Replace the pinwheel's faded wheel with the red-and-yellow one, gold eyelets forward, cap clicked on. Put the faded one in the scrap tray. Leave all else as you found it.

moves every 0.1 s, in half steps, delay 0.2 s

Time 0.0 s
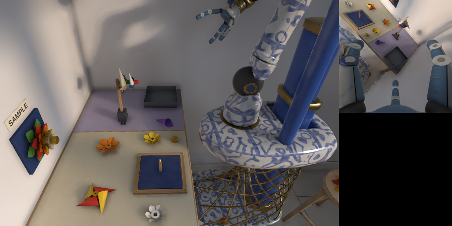C536 R543569501425557466458499591142t500418647i571541647m429541647e600516443

hold
R497502499t500506500i495497500m505497500
R495504498t500512500i490494500m510494500
Rt500511500i490494500m510494500
R499500498t500509499i491495499m509495499
Rt500506500i491495500m509495500
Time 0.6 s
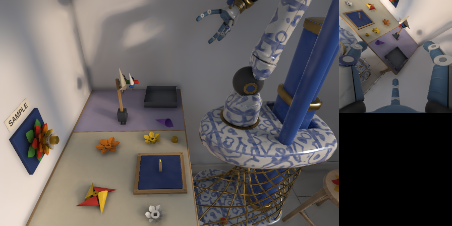C536 R542570500425557466458499591129t500427647i563536647m437536647e600516443

R500500500t500505500i490495500m510495500
Rt500506500i490494500m510494500
Rt500507500i490494500m510494500
Rt500508500i490494500m510494500 B500503500
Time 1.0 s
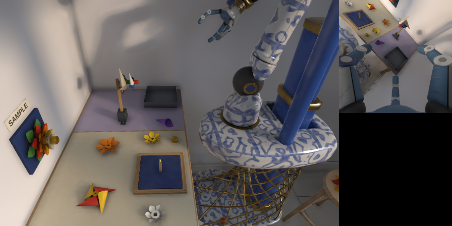C536 R542570500425557466458499591106t500436647i551530647m449530647e600516443

Rt500508500i490494500m510494500 B501510500
Rt500508500i490494500m510494500 B501519500
Rt500508500i490494500m510494500 B501528501
Rt500508500i489494500m511494500 B502535501
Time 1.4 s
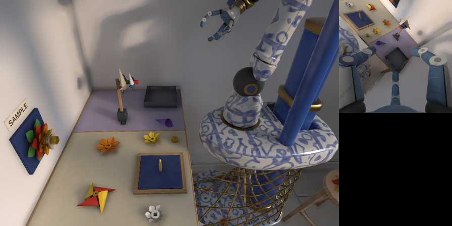C536 R542570498425557466458499591080t500446647i539523647m461523647e600516441

Rt500511500i489494500m511494500 B503542501
Rt500512500i489494500m511494500 B503546500
Rt500512500i495497500m505497500 B502549500
Rt500512500i496497500m504497500 B502550501
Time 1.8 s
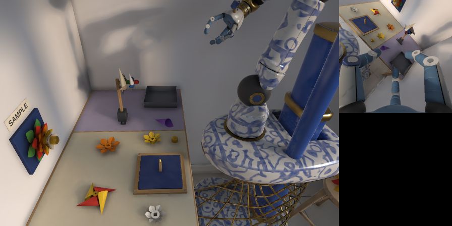C536 R543570481426557466458499591053t500458647i527515647m473515647e600516426

Rt500512500 B503550501
Rt500507497i488493495m512493495 B503547501
Rt500500499i499500500m501500500 B502545501
Rt500501501 B502539501
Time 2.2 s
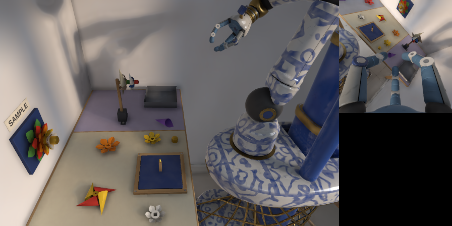C536 R544570459426557466458499591034t500473647i521512647m479512647e601516404

Rt500502502 B502532500
B501524500
B501516500
hold
